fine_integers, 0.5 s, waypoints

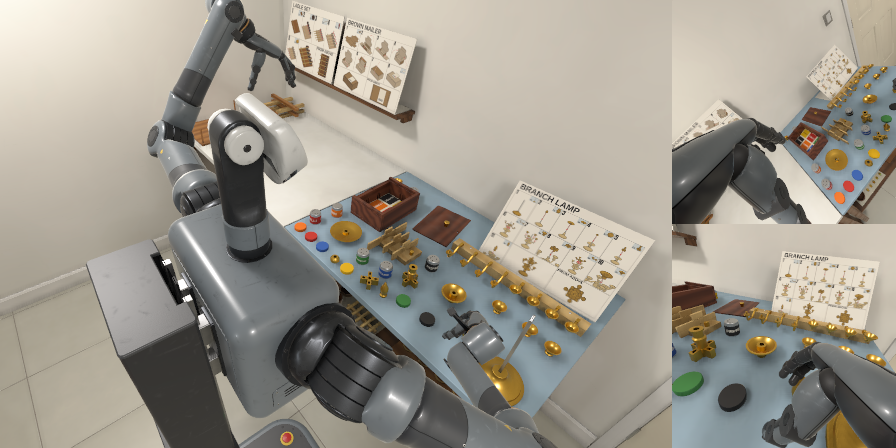R 582 -120 68, -2 49 -87, 100 3 0, 61, tips 17 8 124, 27 85 125, 6 85 125, -13 40 67. L 400 549 586, 1 0 -100, -98 20 -1, 96, tips 17 13 122, 29 -106 123, 6 -107 125, -18 -107 121. Base. Camera -115 -406 966, 49 60 -63, 80 -60 5
58216,-12037,6799,-19018,-19533,-4985,6056,1704,811,12377,2704,8511,12487,560,8524,12460,-1308,4010,6718,39992,54881,58599,-19871,24294,-73,9600,1687,1267,12195,2906,-10601,12348,560,-10693,12459,-1799,-10702,12099,0,0,0

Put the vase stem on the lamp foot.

62409,-16346,6849,-23327,-15362,-6260,6025,1713,809,12380,2697,8529,12487,560,8585,12461,-1310,4009,6728,39978,54874,58604,-19866,24288,-88,9600,1685,1264,12196,2906,-10598,12349,560,-10690,12459,-1799,-10703,12099,-2,0,2
